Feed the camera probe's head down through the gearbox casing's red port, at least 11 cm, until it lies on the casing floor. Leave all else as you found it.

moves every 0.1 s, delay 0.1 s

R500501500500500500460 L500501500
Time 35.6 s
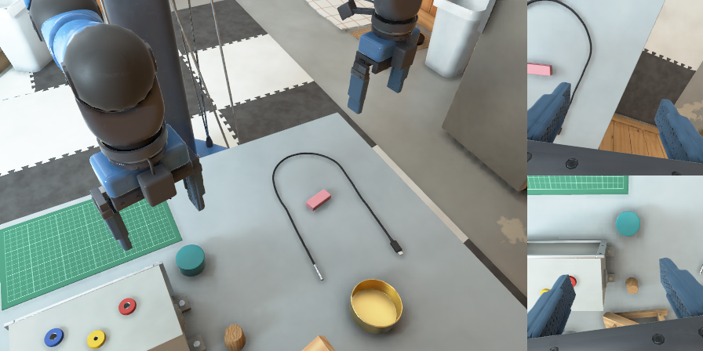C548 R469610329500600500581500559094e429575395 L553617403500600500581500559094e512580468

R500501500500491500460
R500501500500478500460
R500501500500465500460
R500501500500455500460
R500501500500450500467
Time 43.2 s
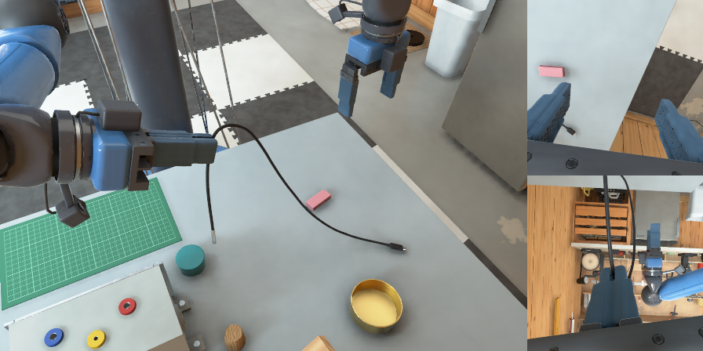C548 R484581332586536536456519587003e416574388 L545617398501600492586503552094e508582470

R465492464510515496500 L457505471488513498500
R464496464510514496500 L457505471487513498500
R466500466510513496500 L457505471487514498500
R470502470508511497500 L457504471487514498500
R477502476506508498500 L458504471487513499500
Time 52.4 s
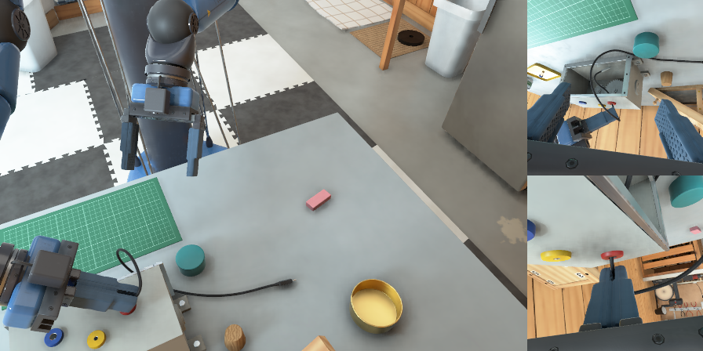C548 R460625308583556505494500600003e408571382 L461618358490569428599500486094e487585478

R499502499
hold
R500502499
hold
hold
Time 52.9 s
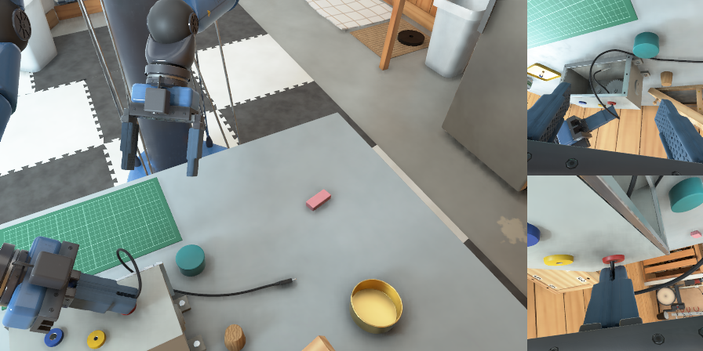C548 R460625308582556505494500600003e408571382 L461618358490569428599500486094e487585478

hold
hold
hold
hold
hold
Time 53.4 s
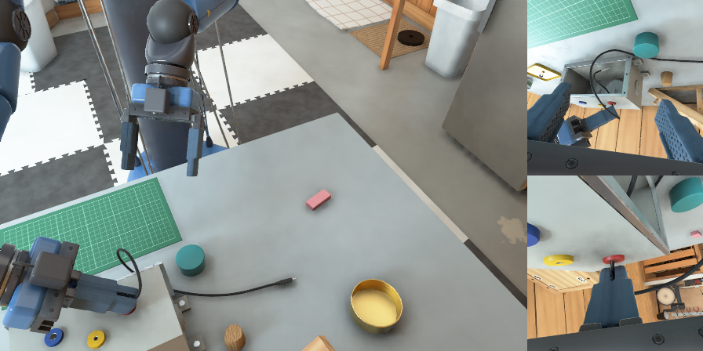C548 R460625308582556505494500600003e408571382 L461618358490569428599500486094e487585478

hold
hold
hold
hold
hold
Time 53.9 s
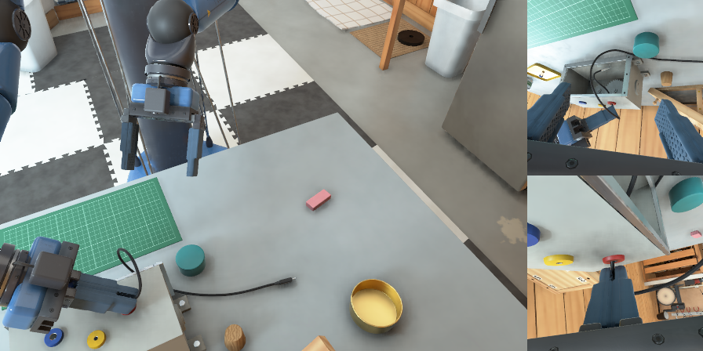C548 R460625308582556505494500600003e408571382 L461618358490569428599500486094e487585478

hold
hold
hold
hold
hold
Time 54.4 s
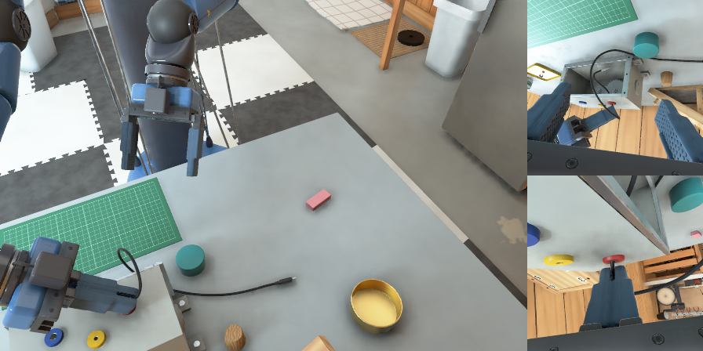C548 R460625308582556505494500600003e408571382 L461618358490569428599500486094e487585478

hold
hold
hold
hold
hold
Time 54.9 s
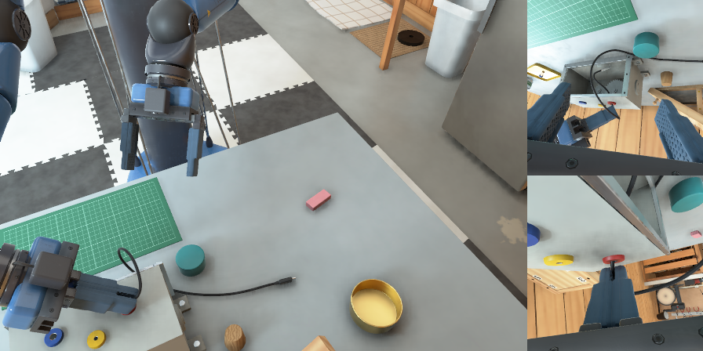C548 R460625308582556505494500600003e408571382 L461618358490569428599500486094e487585478

hold
R500501499500500500517
hold
hold
hold
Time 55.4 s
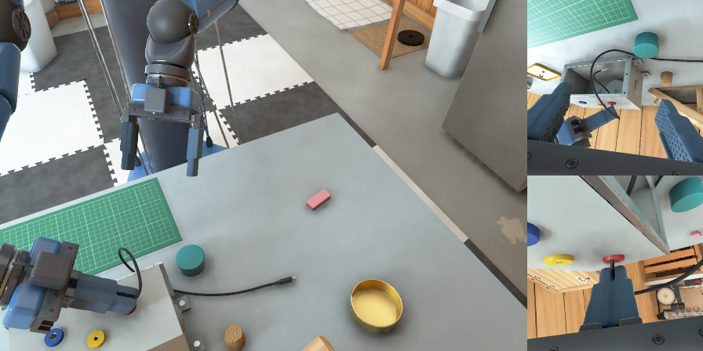C548 R460625308582556505494500600017e408571381 L461618358490569428599500486094e487585478

hold
hold
R502502500
R505502500
R507502500
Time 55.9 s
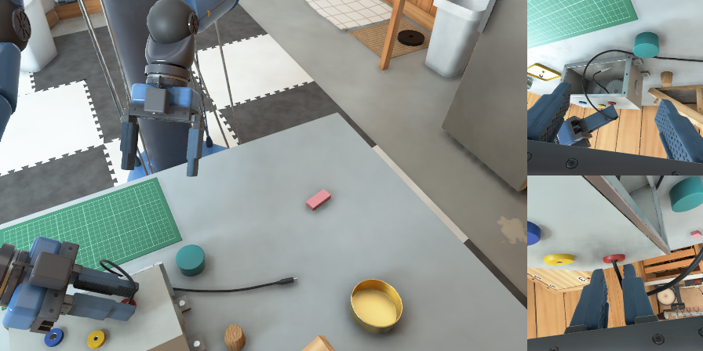C548 R461625308582556505494500600020e408571382 L461618358490569428599500486094e487585478

hold
hold
hold
hold
hold
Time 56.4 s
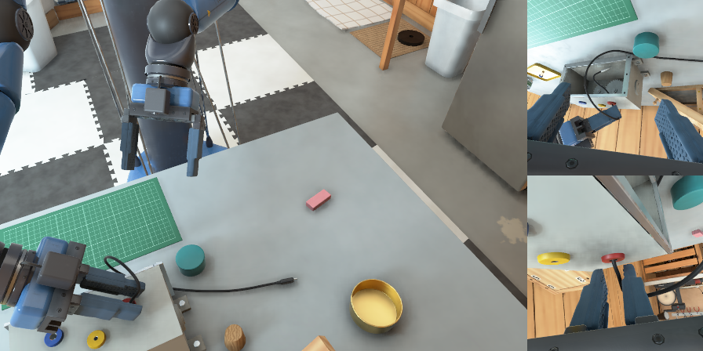C548 R462625308582556505494500600020e409571382 L461618358490569428599500486094e487585478

hold
hold
hold
hold
hold
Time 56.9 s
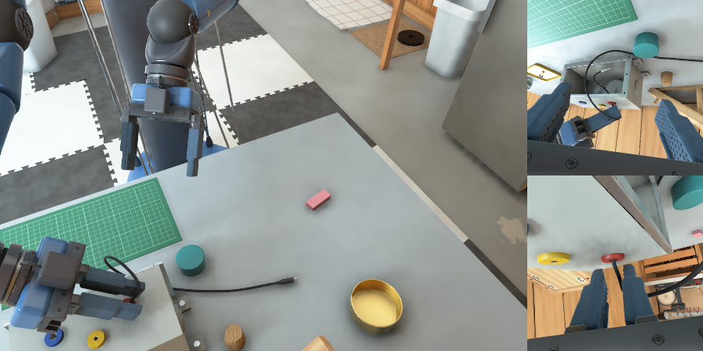C548 R462625308582556505494500600020e409571382 L461618358490569428599500486094e487585478

R501501500494496499500
R501500501487491499494
R500500502485490499500
R500500502485490499500
R500500503485490499500
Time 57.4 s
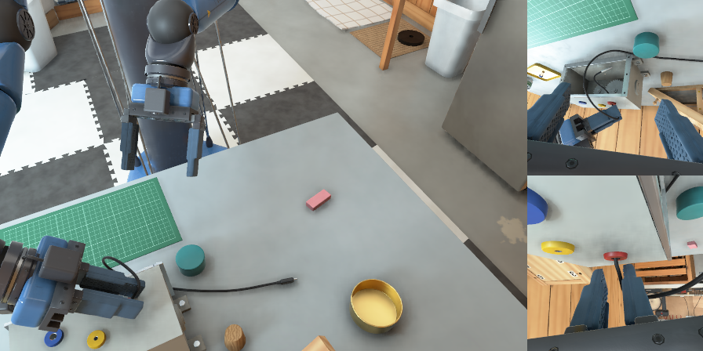C548 R462625309582556505480522595014e409572383 L461618358490569428599500486094e487585478

R501500503485490499500
R501500503485489499500
R500500503485489498500
R500500503485490498500
R500500502485490499500
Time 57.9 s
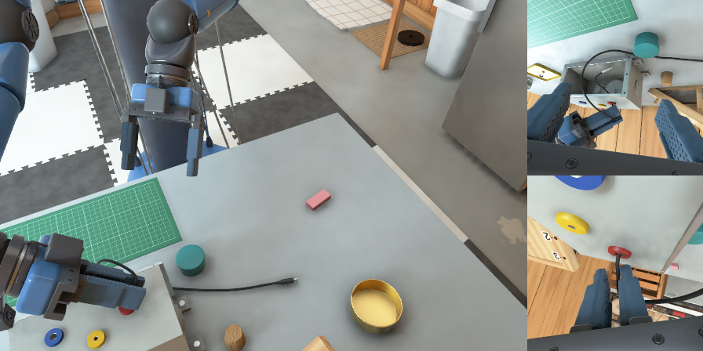C548 R462624311583556505464546581014e409573385 L461618358490569428599500486094e487585478

R501499502485490499500
R501499502485490499500
R500500502485490499500
R500500502486490499500
R500500501492494499500
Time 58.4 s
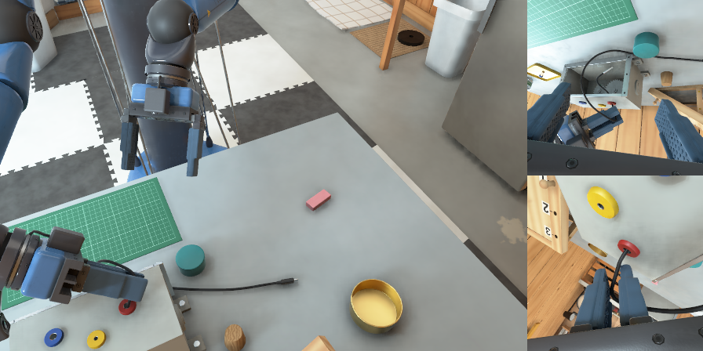C548 R463623312583556505451567556014e409574387 L461618358490569428599500486094e487585478

hold
R500501499500500500500
R500501499500500500493
R501501500500500500493
R501502500500500500493
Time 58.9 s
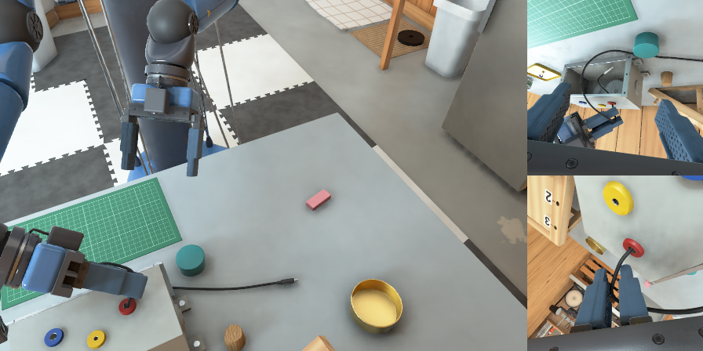C548 R463623313583556505449570551014e409574387 L461618358490569428599500486094e487585478

hold
R500501499
R500501499500500500495
hold
hold
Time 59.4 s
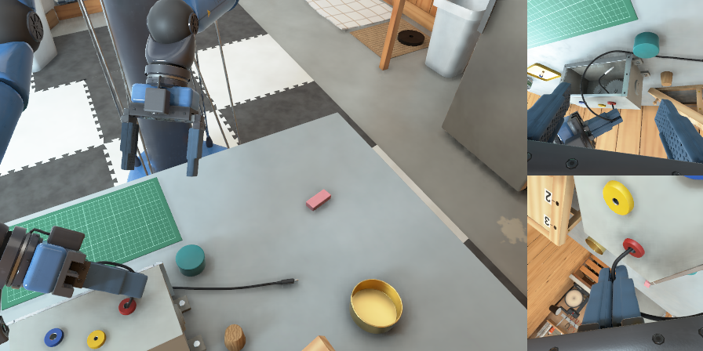C548 R463623313583556505449569551005e409574387 L461618358490569428599500486094e487585478

hold
hold
hold
hold
hold
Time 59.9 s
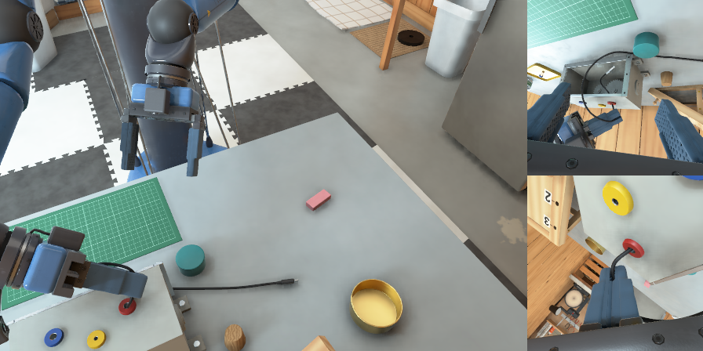C548 R463623312583556505449569551003e409574387 L461618358490569428599500486094e487585478

hold
hold
hold
hold
R500500499506505501500
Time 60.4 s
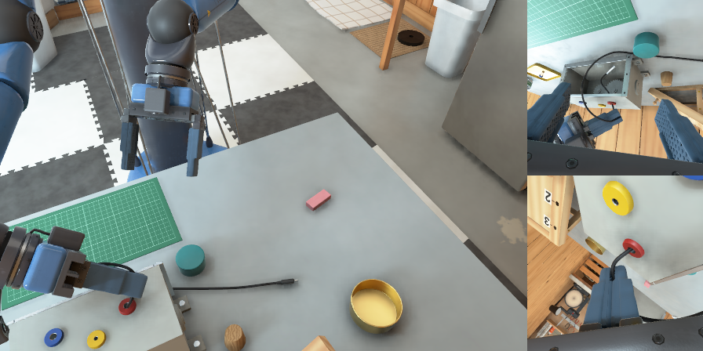C548 R463623312583556505449569551003e409574387 L461618358490569428599500486094e487585478

R501500498513509501500
R501500498515511501500
R501500497515511502500
R501501497515510502500
R500502497515510501500
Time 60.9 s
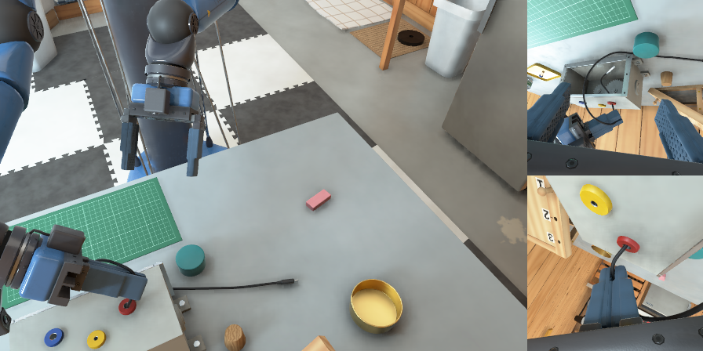C548 R463622311582557505460551577003e409574386 L461618358490569428599500486094e487585478

R500502497515511501500
R499501497514511502500
R499502497514510502500
R499503497515510501500
R499503496515510501500
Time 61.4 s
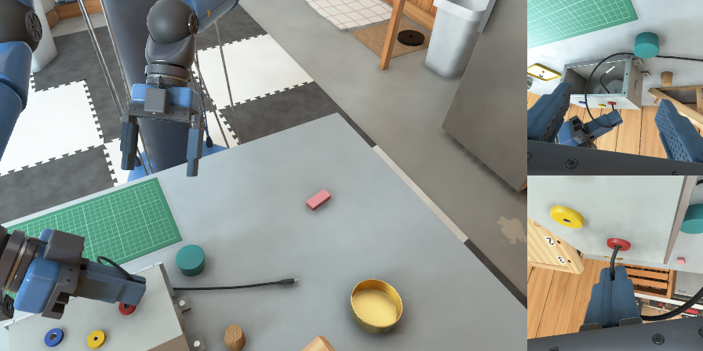C548 R463622310582558504475528593003e409573385 L461618358490569428599500486094e487585478

R499504496515510502500
R498505496515511502500
R498505497513510502500
R497505498508506501500
R497506500
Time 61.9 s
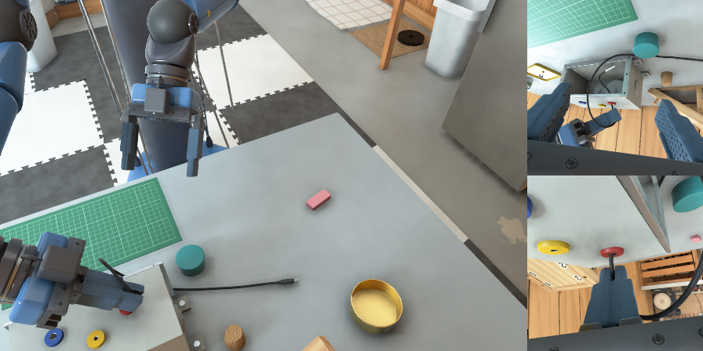C548 R462624308581559505494500600003e409571383 L461618358490569428599500486094e487585478

R497506500
R498505500
R499503500
hold
hold
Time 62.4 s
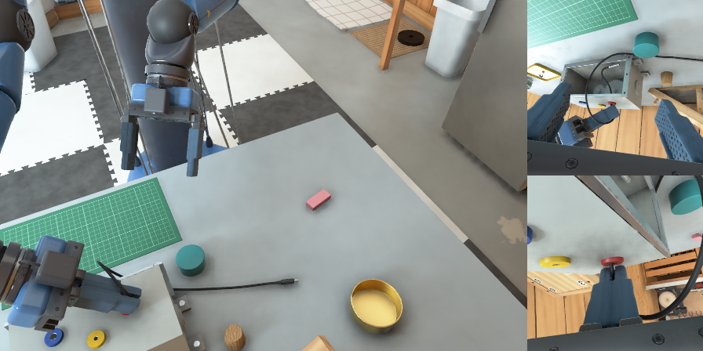C548 R461626309581559505494500600003e409571383 L461618358490569428599500486094e487585478

hold
hold
hold
hold
hold
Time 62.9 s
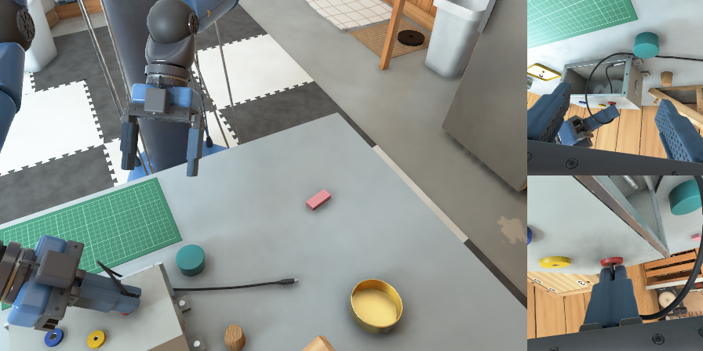C548 R461626309581559505494500600003e409571383 L461618358490569428599500486094e487585478

hold
R500502499500500500515
hold
hold
hold
hold
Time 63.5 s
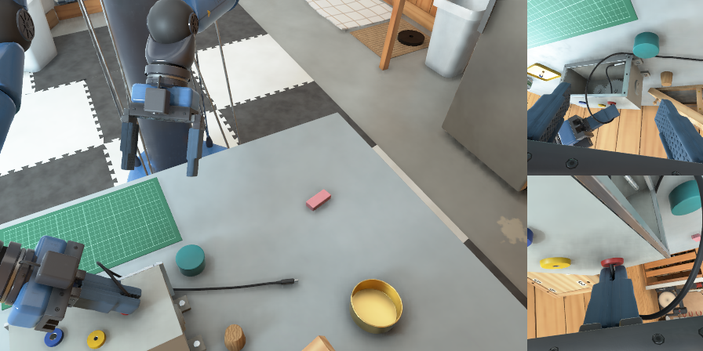C548 R461626309581559505494500600016e409571382 L461618358490569428599500486094e487585478

hold
R496500500
R491499499
R484498498
R477496497
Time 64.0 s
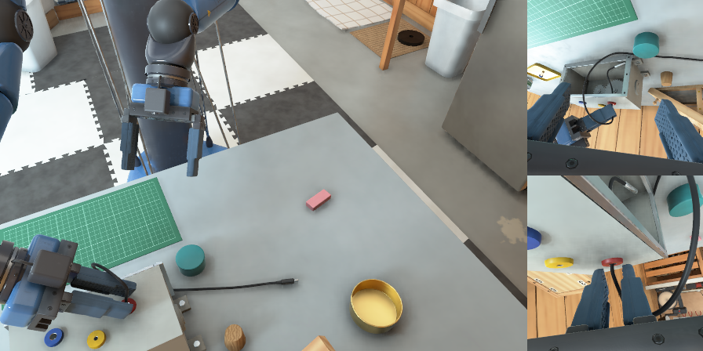C548 R457625308581559505494500600018e407572383 L461618358490569428599500486094e487585478

R473495498
R472495498
R473494498
R474492497
R476488497
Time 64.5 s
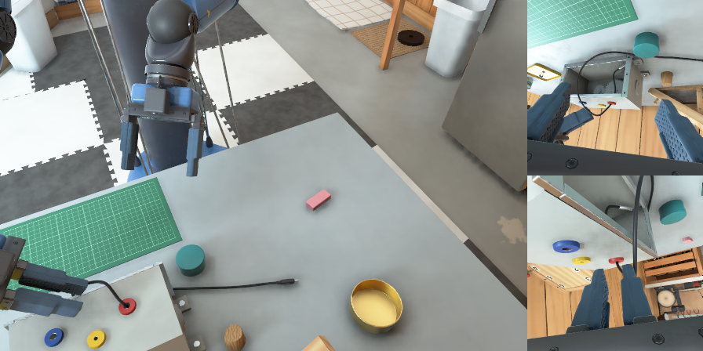C548 R440620307581559504494500600018e401571383 L461618358490569428599500486094e487585478

R480483498
R483481499500500500532
R486482499
R489484499
R492488499
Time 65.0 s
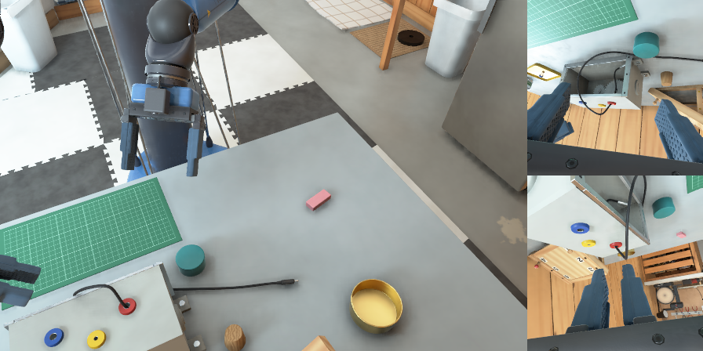C548 R432611307581559504494500600032e397571383 L461618358490569428599500486094e487585478

R495494499
R498498499
hold
hold
hold
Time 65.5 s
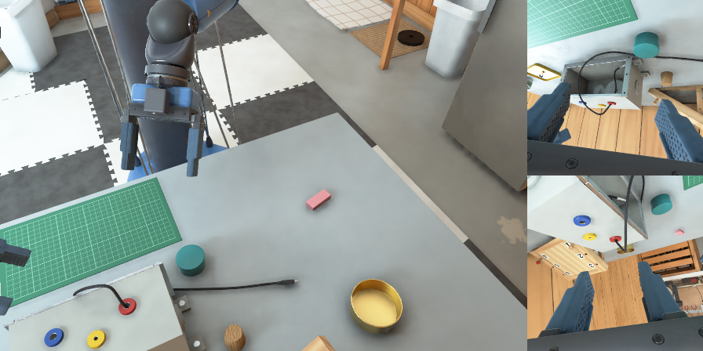C548 R431609307581559504494500600050e397571383 L461618358490569428599500486094e487585478

hold
hold
hold
hold
hold
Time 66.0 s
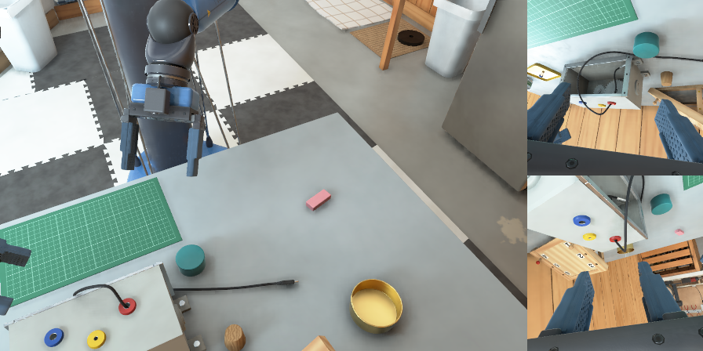C548 R431609307581559504494500600050e397571383 L461618358490569428599500486094e487585478

hold
hold
hold
hold
hold
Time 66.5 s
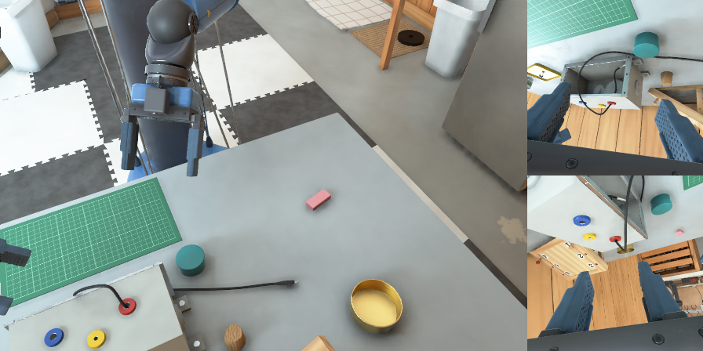C548 R431609307581559504494500600050e397571383 L461618358490569428599500486094e487585478

hold
hold
hold
hold
hold
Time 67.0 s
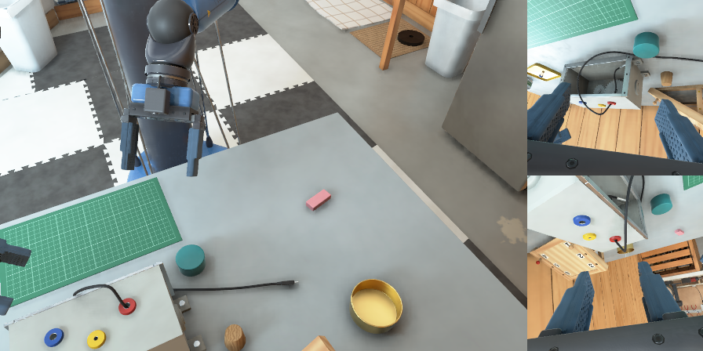C548 R431609307581559504494500600050e397571383 L461618358490569428599500486094e487585478

hold
hold
hold
hold
hold
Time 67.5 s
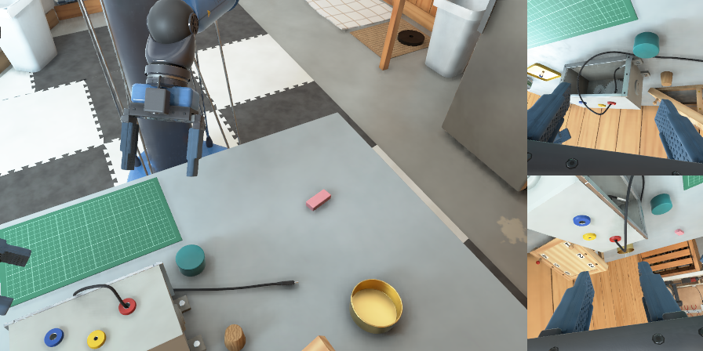C548 R431609307581559504494500600050e397571383 L461618358490569428599500486094e487585478

hold
hold
hold
hold
hold
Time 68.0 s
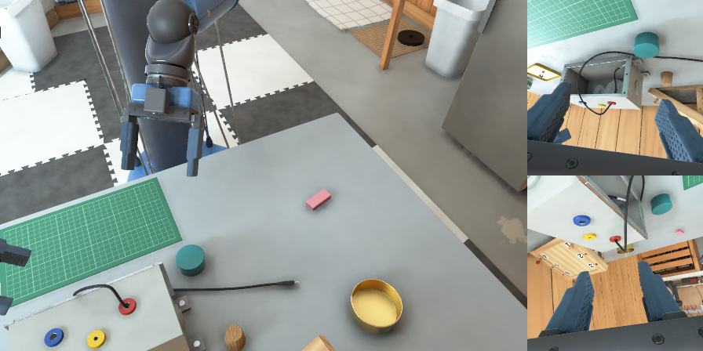C548 R431609307581559504494500600050e397571383 L461618358490569428599500486094e487585478

done
